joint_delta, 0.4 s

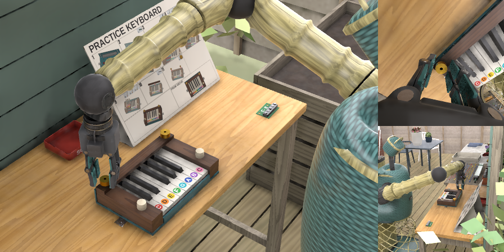R joints 114 1 80 92 -66 -81 -32, 605 281 88, 0 0 -100, -88 -48 0, 34. Torso joints 428. Camera -189 1017 1049, 47 -64 -61, -80 -60 0

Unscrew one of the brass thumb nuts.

R552487441500558551973500 T502
